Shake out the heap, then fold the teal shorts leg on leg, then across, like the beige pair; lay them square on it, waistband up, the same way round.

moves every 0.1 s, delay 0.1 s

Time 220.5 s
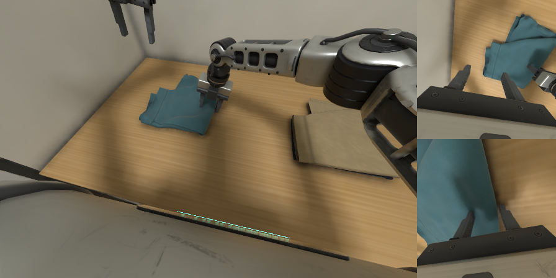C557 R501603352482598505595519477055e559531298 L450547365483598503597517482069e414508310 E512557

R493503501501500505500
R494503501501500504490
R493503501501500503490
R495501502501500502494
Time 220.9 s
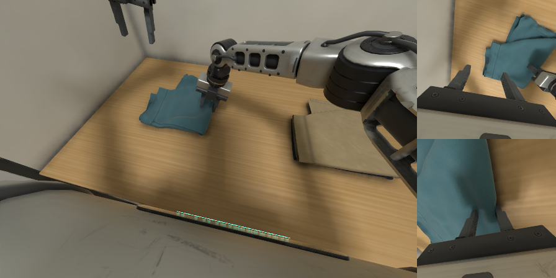C557 R499603352478597506595523477040e559532298 L450547365483598503597517482069e414508310 E512557

R495502502500500501500
R495502501500500501490
R495502501
R496501501500500500490
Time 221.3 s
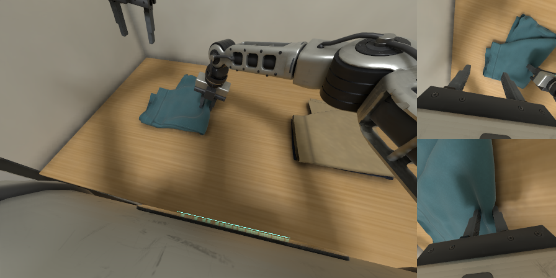C557 R497603352477597506594524477028e558532298 L450547365483598503597517482069e414508309 E512557

R495501501500500500490
R497502501500500500490
R498503501500500500490
R500504501500500500493
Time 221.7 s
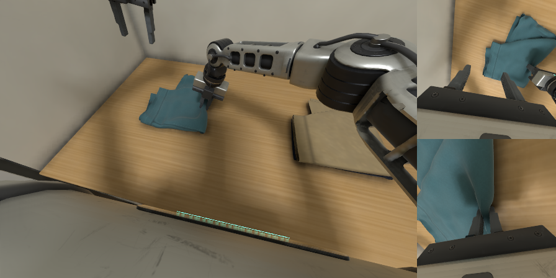C557 R496602353476597506594524477013e557533298 L450547365483598503597517482069e414508310 E512557

R500504501500500500493
R501504500500500499494
R501504500500500499494
R501505501500500499494
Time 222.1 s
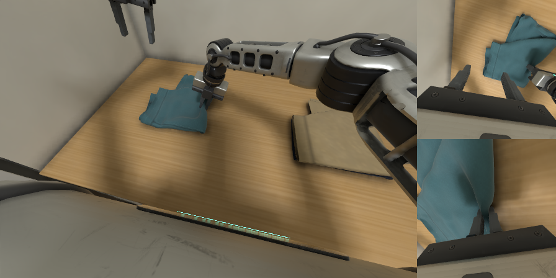C557 R496602352476597506594525477012e557533298 L450547365483598503597517482069e414508310 E512557

hold
hold
hold
hold
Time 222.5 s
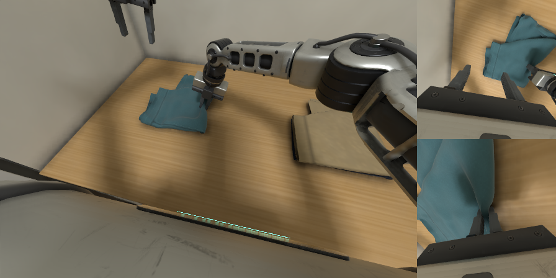C557 R496602353476597506594525478012e556533298 L450547365483598503597517482069e414508310 E512557

R503500500500500501500
R505495499500500503500
R509489497501500505500
R511483496501500506500
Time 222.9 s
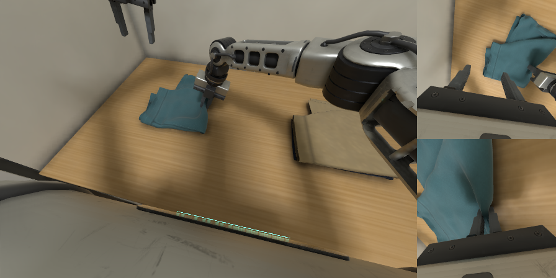C557 R497601352473596507593528478011e559532297 L450547365483599503597517482069e414508309 E512557

R513479496501500507500
R515478495501500507500
R517478494501500507500
R517479494501500507500
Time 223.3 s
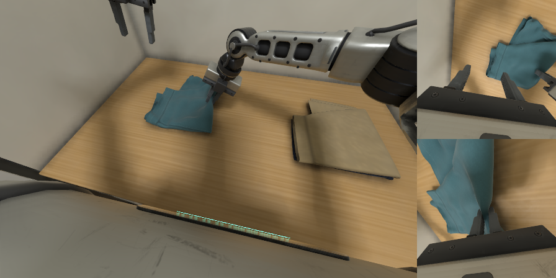C557 R502593350464593509591537479011e572528296 L450547365483599503597517482069e414508309 E512557

R518479494501500506500
R520479494501500506500
R520480493501500506500
R520482493501500505500
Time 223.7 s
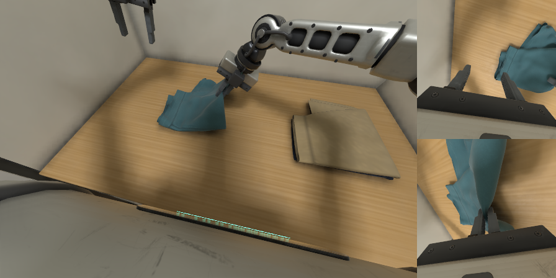C557 R511583347454588511586547479008e586526292 L450547365483599503597517482069e414508309 E512557

R521483493501500504500
R522484493501500503500
R523486493500500502500
R523488492
